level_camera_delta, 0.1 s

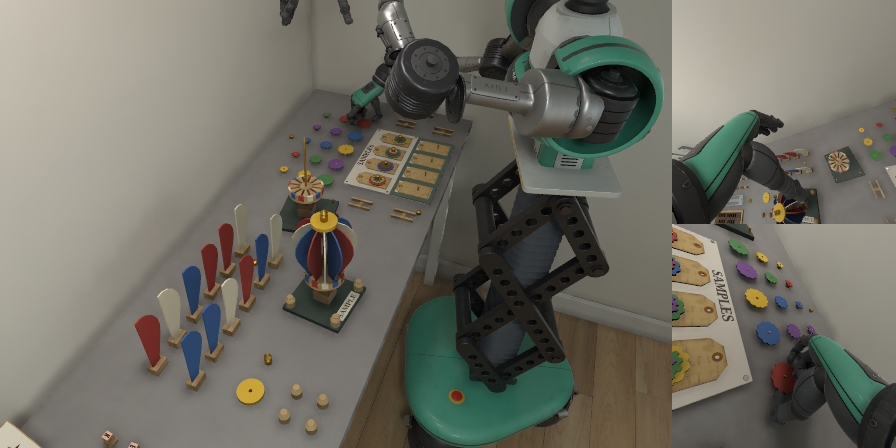R 96 967 1533, 0 100 0, -92 0 -38, 32, tips 16 14 108, 16 79 109, 6 44 74, -10 40 66, -21 39 59. L -33 433 1072, 0 100 0, 99 0 -11, 96, tips 15 12 123, 21 -106 124, 4 -106 125, -13 -107 122, -28 -104 102. Base. Camera 975, 0 68 74, 100 0 0

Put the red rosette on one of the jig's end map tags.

R500502500500500500493t501504498i501496499m500500500r500500500l500500500 L500500500 B500500500
